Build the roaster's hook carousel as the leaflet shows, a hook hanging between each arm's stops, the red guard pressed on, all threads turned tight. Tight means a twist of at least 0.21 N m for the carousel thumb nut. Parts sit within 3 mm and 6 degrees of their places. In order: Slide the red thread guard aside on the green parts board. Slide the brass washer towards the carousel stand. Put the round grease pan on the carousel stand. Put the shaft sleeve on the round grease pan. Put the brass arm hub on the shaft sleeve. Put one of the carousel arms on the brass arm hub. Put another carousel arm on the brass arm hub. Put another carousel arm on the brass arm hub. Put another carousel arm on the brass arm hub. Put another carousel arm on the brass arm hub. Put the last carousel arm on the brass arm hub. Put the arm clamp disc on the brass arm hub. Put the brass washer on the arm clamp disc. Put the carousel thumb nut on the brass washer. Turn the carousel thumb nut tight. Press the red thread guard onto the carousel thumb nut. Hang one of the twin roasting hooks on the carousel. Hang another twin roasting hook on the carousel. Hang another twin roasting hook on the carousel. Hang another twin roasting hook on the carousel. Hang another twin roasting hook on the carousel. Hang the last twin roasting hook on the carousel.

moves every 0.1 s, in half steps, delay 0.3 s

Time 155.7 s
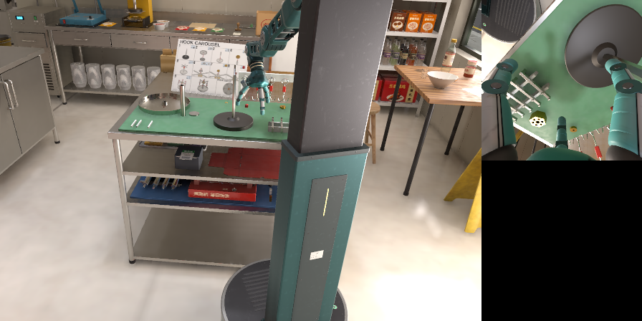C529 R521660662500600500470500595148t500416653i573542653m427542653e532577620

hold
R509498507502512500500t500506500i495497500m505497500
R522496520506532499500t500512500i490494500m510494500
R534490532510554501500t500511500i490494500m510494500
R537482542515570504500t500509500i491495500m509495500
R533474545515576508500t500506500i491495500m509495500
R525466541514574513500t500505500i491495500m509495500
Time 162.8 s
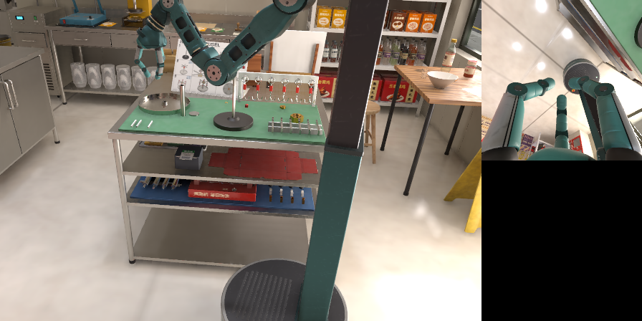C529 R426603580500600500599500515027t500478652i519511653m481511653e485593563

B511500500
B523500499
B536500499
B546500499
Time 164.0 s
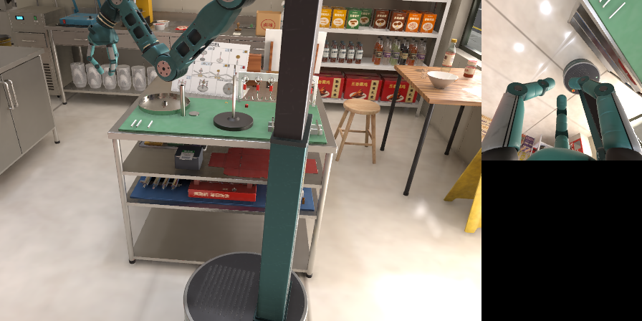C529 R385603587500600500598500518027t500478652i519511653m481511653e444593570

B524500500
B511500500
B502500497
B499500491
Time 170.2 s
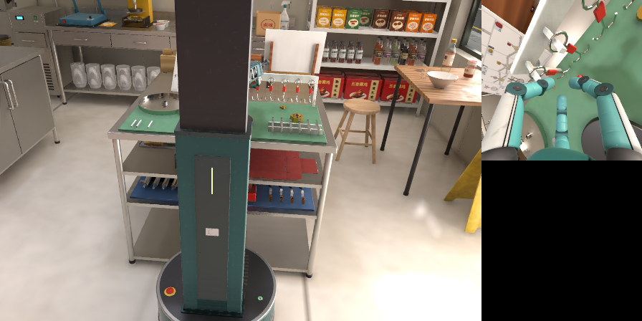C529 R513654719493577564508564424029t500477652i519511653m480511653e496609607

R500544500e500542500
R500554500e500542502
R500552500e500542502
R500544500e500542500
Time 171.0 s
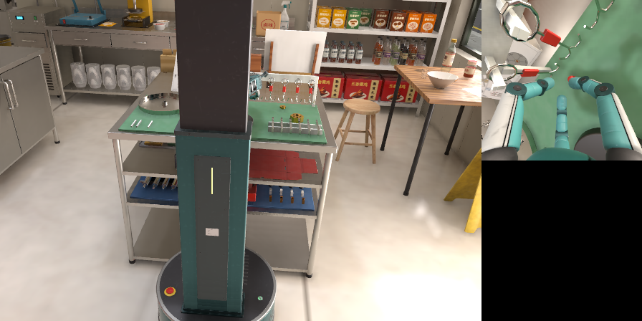C529 R513670719493576564508564424029t500477652i519511653m480511653e496622608

R500536500e500542498
R500524500e498538496
hold
hold
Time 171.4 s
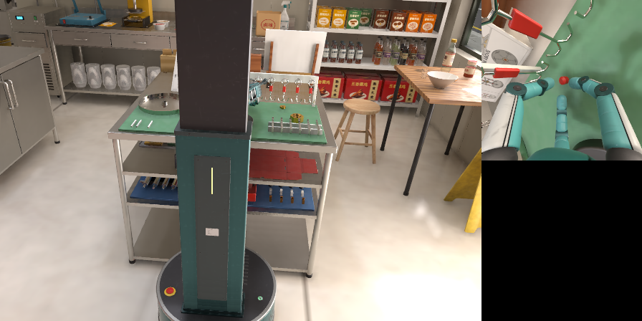C529 R513679719493576564508564424029t500477652i519511653m480511653e496631608

hold
hold
R500504514
R497508527
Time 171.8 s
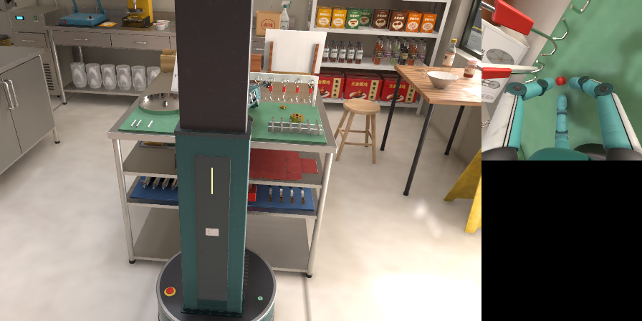C529 R513681719493576564508564424029t500477652i519511653m480511653e496636607

R496510533
R497510528
R500506518500502500500
Ri501501500
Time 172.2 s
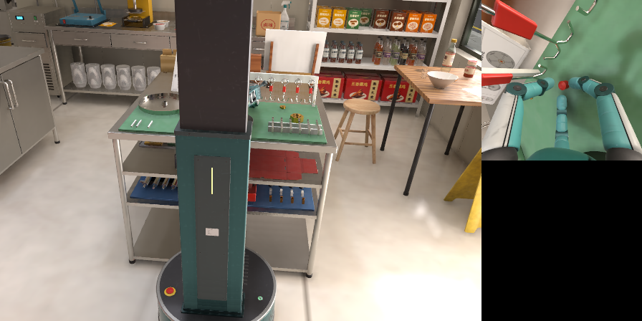C529 R512682722493576564508564424029t500477652i519511653m480511653e496635610

hold
Rt500502500i498499500m501499500
Rt500505500i497498500m503498500
hold
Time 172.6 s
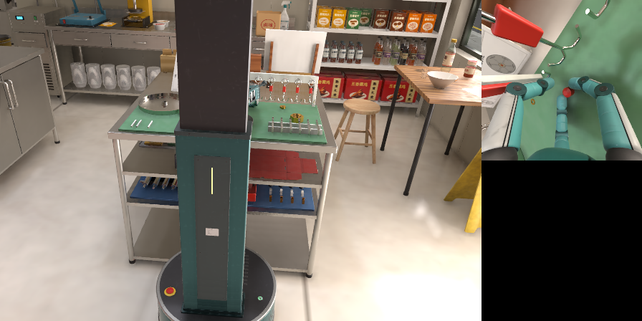C529 R512682725493576564508565424028t500477652i519511652m481511652e497633615

Rt500505500i496498500m503498500
Rt500505500i497498500m503498500
Rt500505500i496498500m503498500
Rt500505500i501501500m499501500
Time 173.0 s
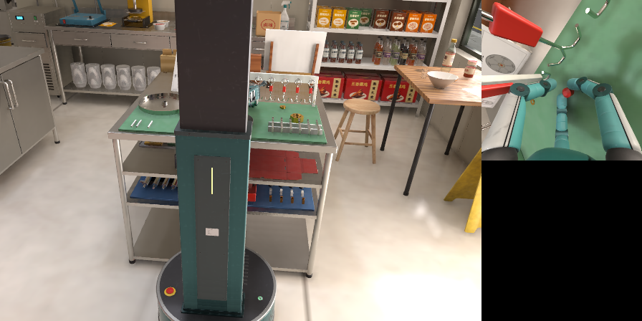C529 R512683725493576564508564424021t500482652i516509652m483510652e497633615

Rt500505500
Rt500505500
Rt500505500
Rt500505500
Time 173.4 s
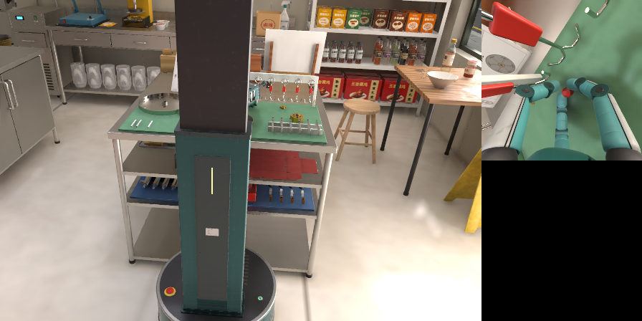C529 R512683725493576564508564424015t500488652i515509652m484509652e497633614

Rt500501499i498499499m502499499
Rt500501498i496497498m504498498
Rt500502498i494497498m505497498
R500500498
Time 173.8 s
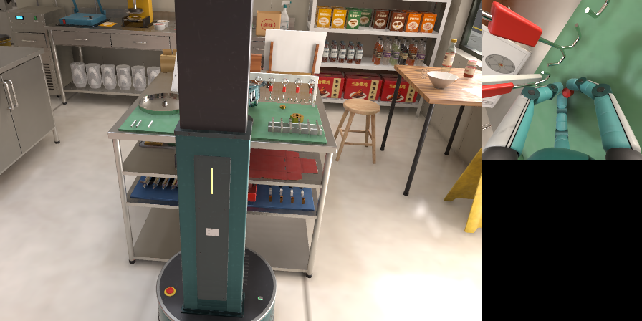C529 R512683725493576564508564424012t500494652i516509652m484509652e497633614

R500496486
R503494470
R507496459
R513498456
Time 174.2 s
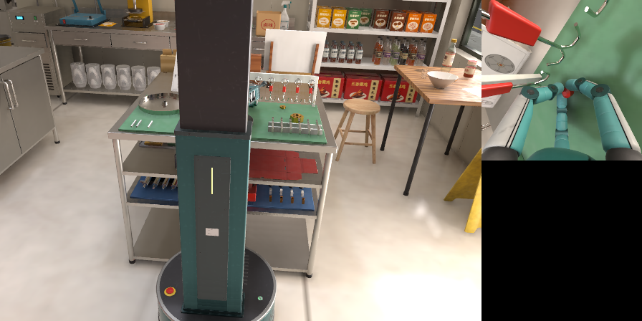C529 R512683725493577564508564424009t500495651i514508652m485509651e497633614

R523500455
R537500454
R545500453
R549500454t500501500
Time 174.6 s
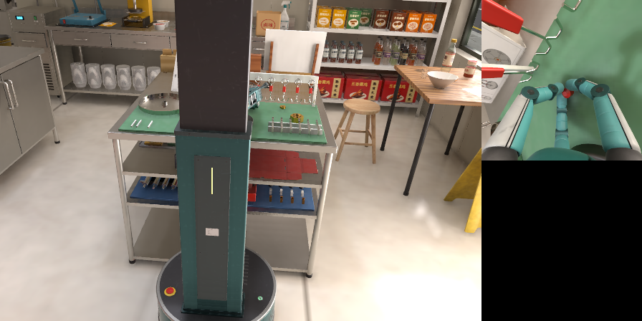C529 R514682716493576564508564424009t500495651i514508652m485509651e496636606

R551500454
R553500456
R553500456
R553502456
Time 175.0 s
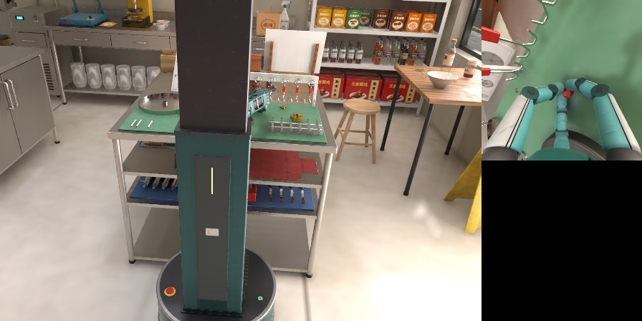C529 R524682706493576564508565424009t500495651i514508652m485509651e497638599

R553502454
R549500456
R539502467
R524504481i496498498m503498499
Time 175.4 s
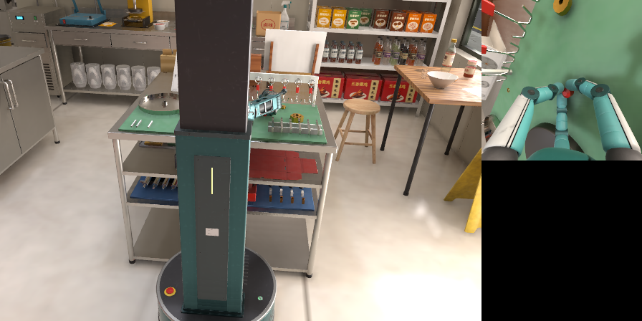C529 R536682696493576564508565424009t500495651i514508652m485509651e499639596

R511504491i499499500m501499500
Rt500499500i501500500m499500500
Rt500498500i501501500
Rt500497500i502501500m498501500
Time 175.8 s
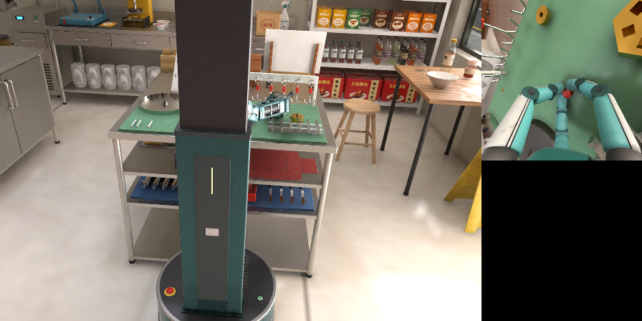C529 R543683690493576564508565424010t500495651i514508652m485509652e501639594

Rt500497500i502501500m497501500
Rt500493500i506503500m494503500
Rt500485500i510506500m489506500
Rt500486501i512507500m488507501
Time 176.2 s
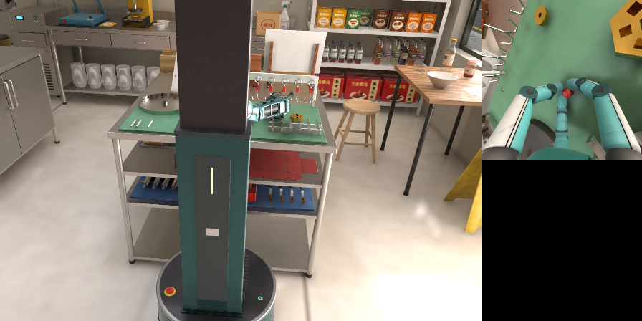C529 R543683689493576564508564424013t500492651i516509652m483510652e501639594

Ri511506501m488507502
Ri509505502m489506502
Ri507504502m490506502
hold
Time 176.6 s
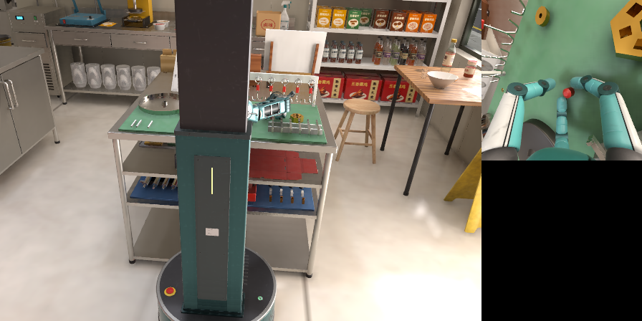C529 R543682689494576564508565424034t500478652i523513651m477513651e501639594

Rm491505503
Ri506503502
Ri505503503
Rm491505503
Rm491505503
hold
Rm492505503
hold
R498498500i504502502m492505503
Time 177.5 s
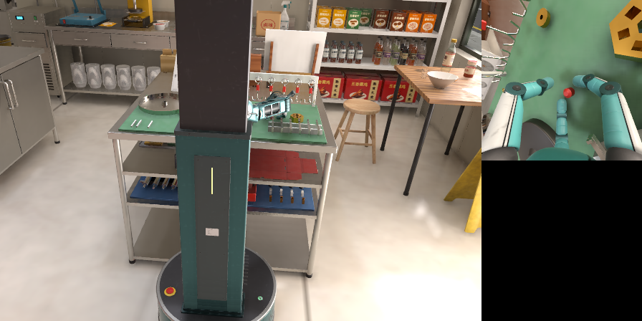C529 R544682689494576564508565424040t500476652i526515652m473516652e501639594

R498474500498498500500m492505503
R493456505495490489500t500505500i496497500m502499501
R479450512486474467500i488493498m513492498
R460450523478458450500t500505500i486492498m515491498
R441446533475448442500t500505500i489494499m514492498
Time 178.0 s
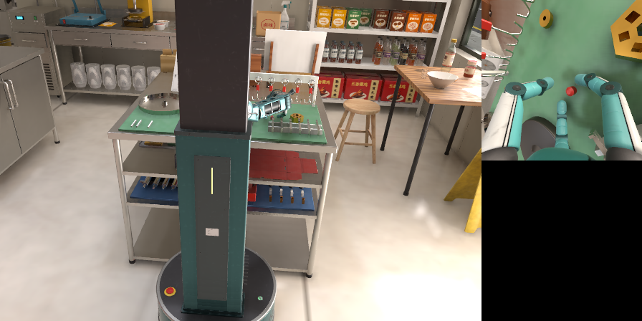C529 R543678689493577563509564423047t500476652i529517654m467519655e501639594

R426444539473446441500t500505500i495497500m506497499
R416442540473448443500t500505500i495497500m505497500
R412440536476454446500t500505500i495497500m504498500
R411442534478462450500t500505500i495497500m504498500
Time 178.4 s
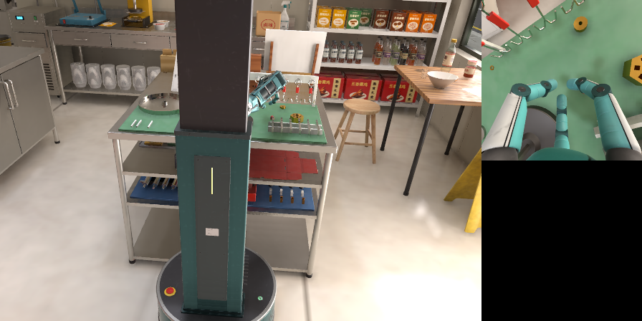C529 R533667694507586550554539426019t500483652i515509653m483510653e501638599

R409448532482468452500t500505500i495497500m505497500
R411458534487472453500t500505500i495497500m505497500
R416480538491476459500t500505500i495497500m505497500
R421512547498476464500m505497500
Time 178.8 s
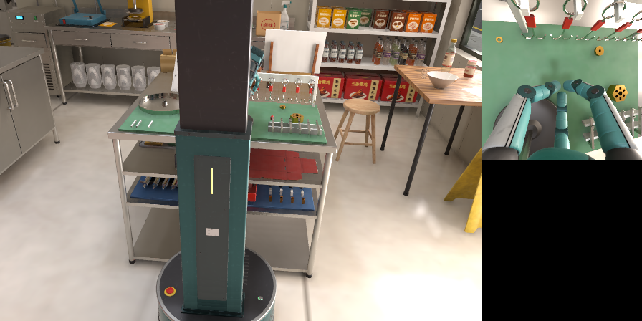C529 R515655702528587540583498445007t500490652i510506653m487507653e497634612

R428544557503476470500i496498499m505497500
R439572563507476477500t500505497i493496496m505497497
R447592566512476485500t500506497
R453600564517476490500i493496496m505497497
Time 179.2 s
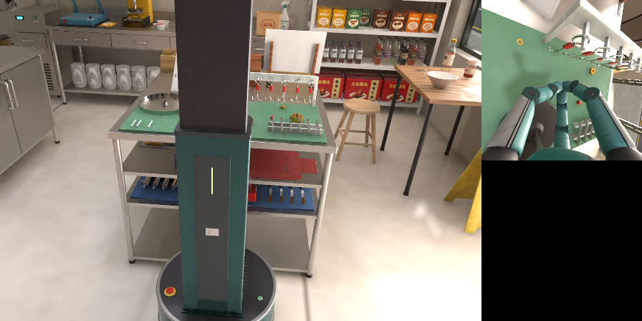C529 R497653712546578542587469462000t500493654i507504654m492505654e487631620

R458594555519478492500i493496496m506497497
R466578540517482494500
R479554525514488498500
R493526511508494501500
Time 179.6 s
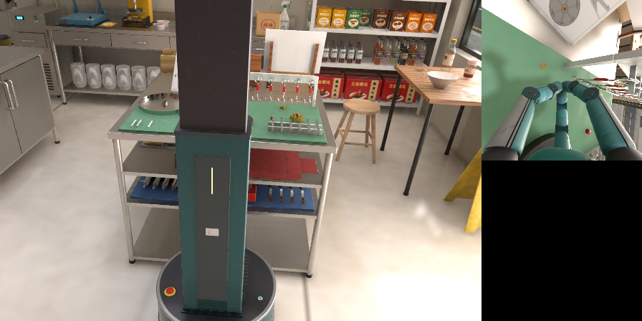C529 R486672726547567557588461474000t500493653i507504654m492504653e481629623

hold
Rt500505497
Ri494496496
R500500500
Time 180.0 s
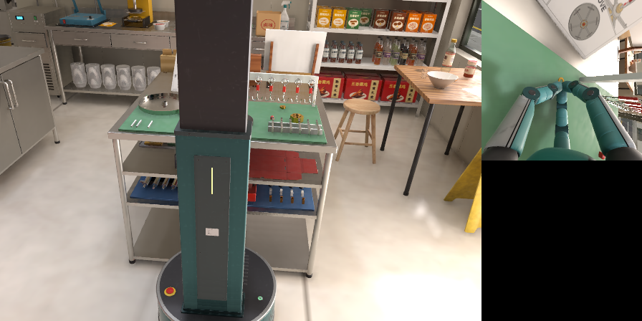C529 R482681731544561565589460477000t500493653i507504654m493504653e480628625

R500500502m505497497
R507504511
R517506522500502500500
R521506528t500504497
R519504528
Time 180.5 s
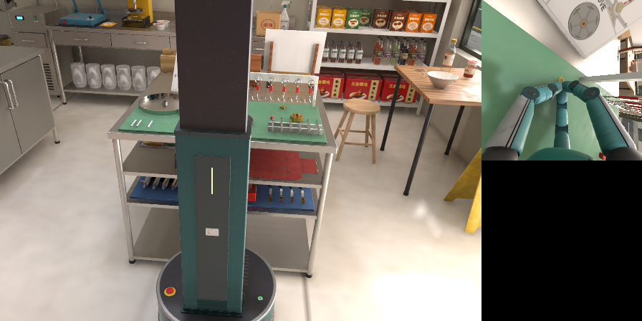C529 R482681731544562565589461477000t500493653i507504654m493504653e480628625

R517504526t500504498i495497497
R517504522
R512506513
R502510504
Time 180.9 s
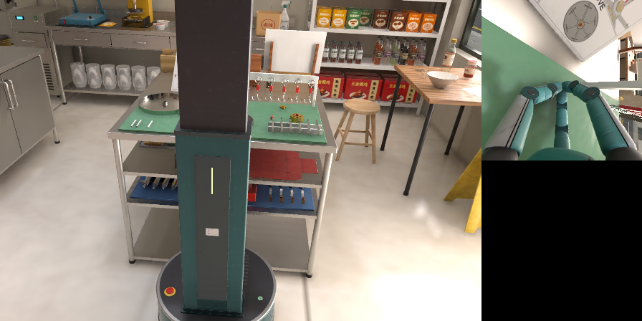C529 R485682736545561565589461476000t500493653i507504653m493504653e481624631

R498508500
Rt500505498i493496496m506497497
R490506487
R481506474
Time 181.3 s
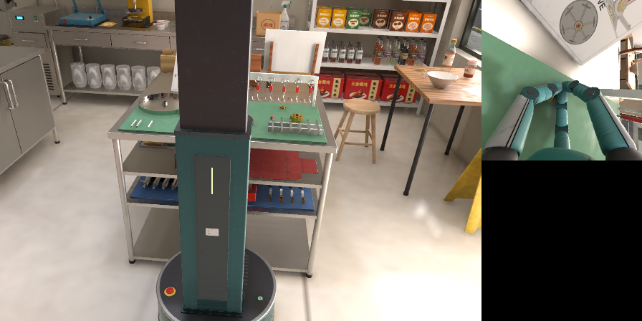C529 R488684740545561565589461476000t500493652i507504653m493504653e482620636

R476506465
R475506459t500506498i492496496
R475506459
R473508461i492495496
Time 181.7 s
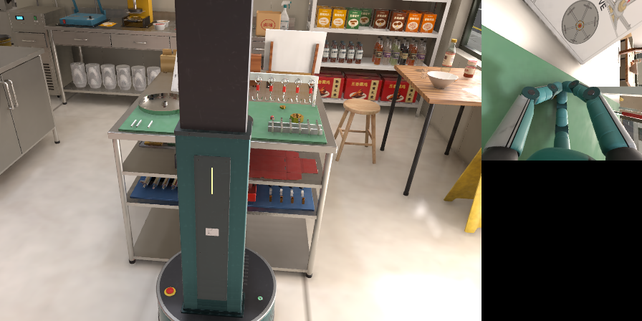C529 R486684738544561566589461476000t500493653i507504653m493504653e481622633

R469508453t500507497i491495496
R463508442
R458508434
R456508433
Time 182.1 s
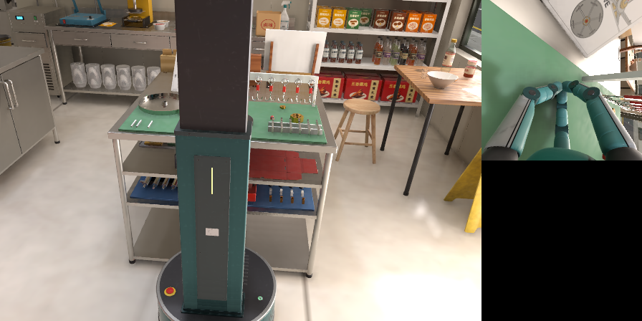C529 R481683730544561566589461476000t500493653i507504654m493504653e479628624

R459508436
R466508446
R482506468
R497506492
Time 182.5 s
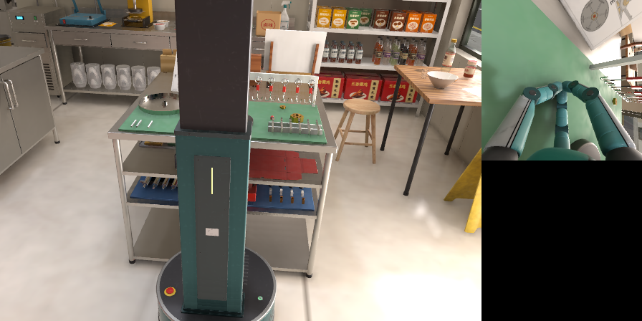C529 R474683720544561566589461476000t500493653i507504654m493504653e478634612

hold
Rt500506497i492496495
R502506500
hold
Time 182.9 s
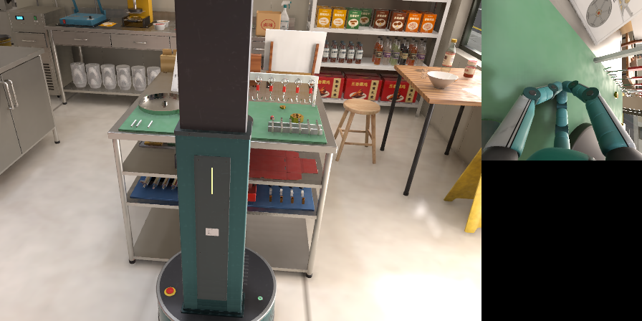C529 R468683711544561566589461476000t500493653i507504654m493504653e477637606

R504502500
R512480499496500496500
R524454499491502493500t500507497i491495496
R552430498486506487500t500506497i492496496
R582422495484510482500
R598424491484512480500
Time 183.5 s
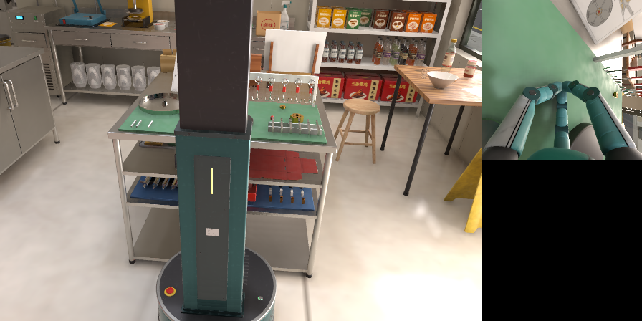C529 R469682711545562565589459477000t500493653i507504654m493504653e477637606

R604426490486516481500
R603426486486518481500
R603426484488518483500
R604428480488518483500t500504497i494497496m504498497
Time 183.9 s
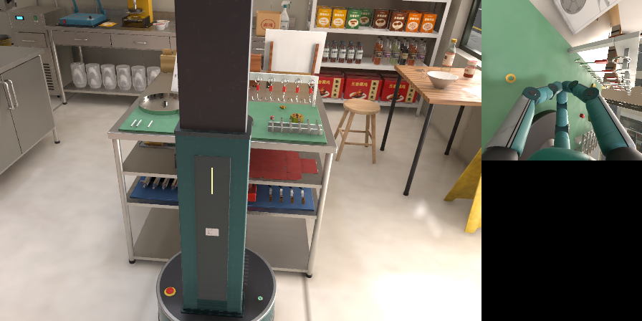C529 R485666710555562555582447477000t500493653i507504654m493504653e479635611

R606430476488518483500t500502498i497498497m503498498
R605436472488516481500t500495499i503502498m497502499
R607444466488512479500t500498500i501501499m499500500
R607456454481506474500t500495500i504502500m496502500
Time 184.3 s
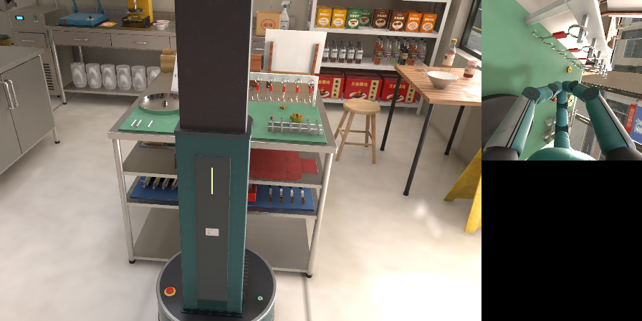C529 R508651706569559542572436473000t500493653i507504654m493504653e484632617

R606470444476502468500t500498500i502501500m498501500
R603482434472498467500t500495500i505503500m496502500
R602488426466494466500t500498500i502501500m498501500
R598490420464492468500t500496500i504502500m496502500
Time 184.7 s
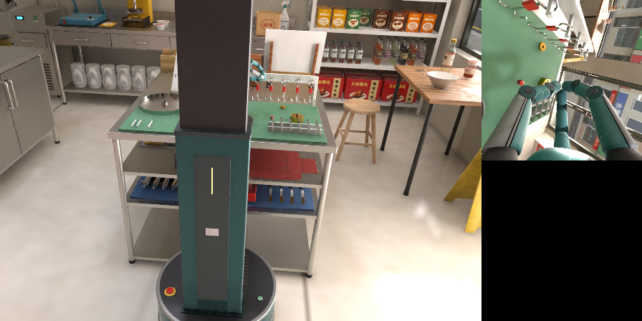C529 R532638697580552530559423476004t500489653i509505653m491505652e490630621

R595492417460494470500t500498500i502501500m498501500
R593490415456494471500t500496500i504502500m496502500
R591488413455494473500t500498500i502501500m498501500
R588490409453494479500t500496500i504502500m496502500
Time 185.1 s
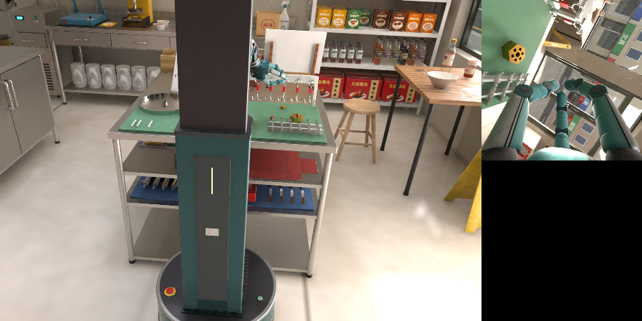C529 R554634682590537524539408498012t500485653i512507652m488507652e495633614

R586488408452496483500t500498500i502501500m498501500
R584488404449498490500t500496500i504502500m496502500
R581486402447498496500t500498500i502501500m498501500
R577486401448500500500t500496500i504502500m496502500
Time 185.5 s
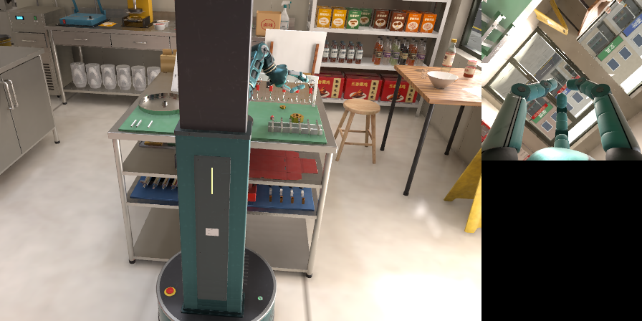C529 R574632662595527518520407531020t500481653i516509652m484509652e499635607

R575484399448502504500t500498500i502501500m498501500
R573482397451502512500t500496500i504502500m496502500
R569482396452502518500
R564482394454502523500
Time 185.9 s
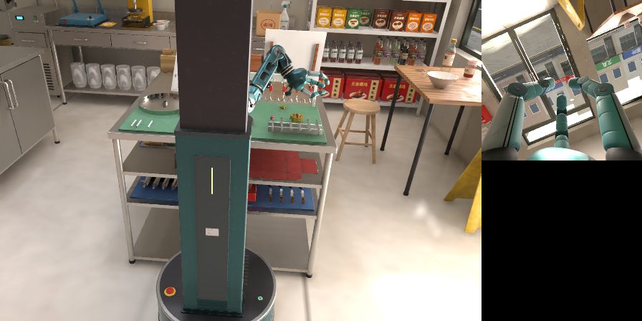C529 R590629643595528511516422561027t500478653i519511652m481511652e505636603

R562482390457502527500
R558480387461502533500
R556478387464500538500
R549476386469498542500
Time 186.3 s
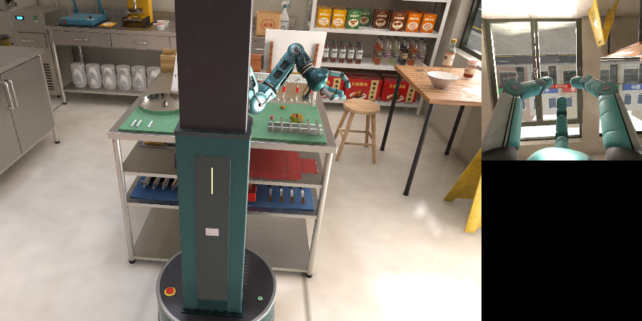C529 R607626617591542497524455586035t500474653i523513652m477513652e516632602

R545476382473498545500
R539472381479496549500
R533470380486492552500
R526470378492488553500
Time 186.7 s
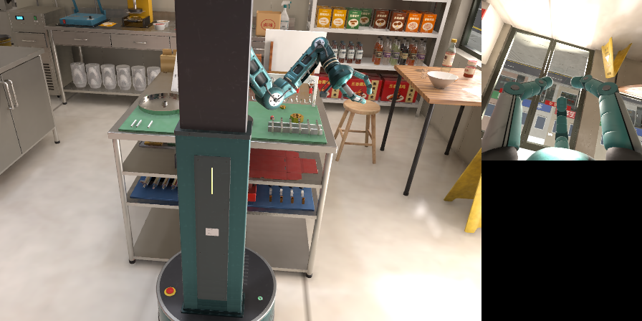C529 R618622592576563483531488594036t500474653i523513652m477513652e532625598

R520468377498484555500
R512462376504480552500
R504460375510476549500
R498460377513472545500
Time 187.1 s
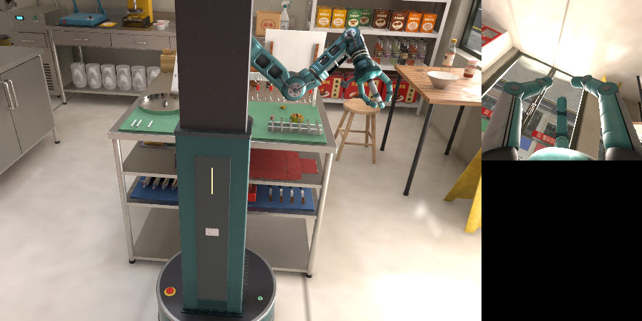C529 R625616565548585479525510596036t500474653i523513652m477513652e551611588

R493460384514470539500
R491466404513472529500
R492472428512478517500
R496484462507486507500
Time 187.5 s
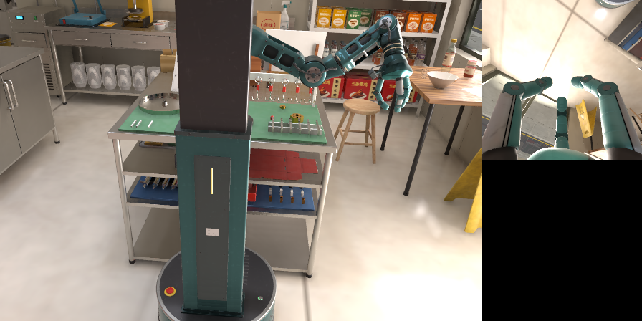C529 R625609538515598490504509600036t500474653i523513652m477513652e563590568

hold
hold
hold
hold
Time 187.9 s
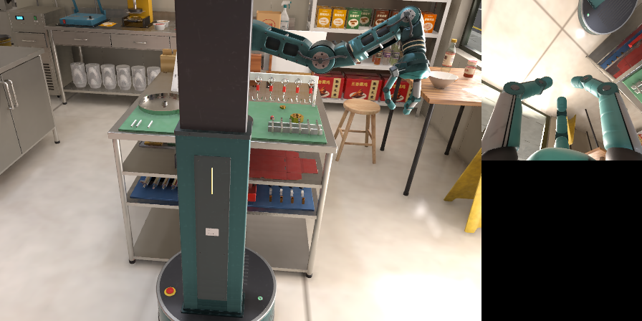C529 R623603522500600501487499599036t500474653i523513652m477513652e565577556

hold
B498500503
B490500512
B479500527
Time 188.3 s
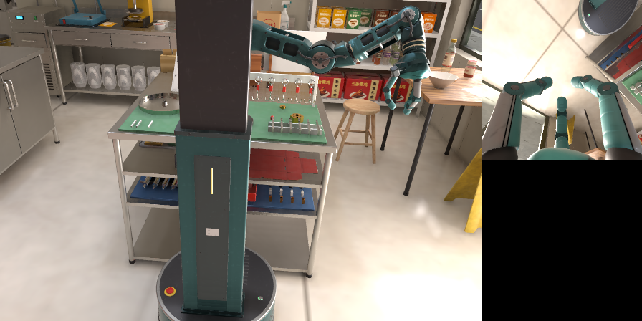C529 R623603523500600500486500599036t500474653i523513652m477513652e565577556

R500500496 B468499542
B458498555
R499500494 B450497563
B446497568
